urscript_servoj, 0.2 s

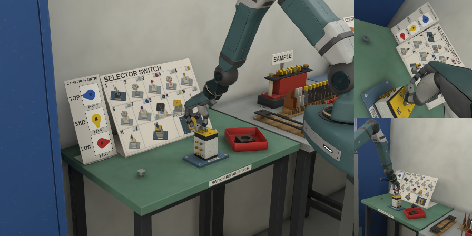R joints 56 40 118 -17 -17, 359 -437 124, -12 -13 -98, 73 -68 0, 16, tips 16 25 124, 16 69 125, 7 43 74. Torso joints 778. Base. Camera 698 1120 757, -16 -92 -36, -99 17 0
servoj([0.9794, 0.6984, 2.0621, -0.2891, -0.2894])
rq_move(212)
set_thumb([0.016, 0.025, 0.124])
set_index([0.016, 0.069, 0.125])
set_middle([0.007, 0.043, 0.074])
set_torso([0.778])
set_base([0.000, 0.000, 0.0000])

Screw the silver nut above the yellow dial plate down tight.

servoj([0.9633, 0.7016, 2.0831, -0.3460, -0.4689])
rq_move(222)
set_thumb([0.015, 0.026, 0.124])
set_index([0.015, 0.068, 0.124])
set_middle([0.006, 0.043, 0.074])
set_base([0.000, 0.000, -0.0002])
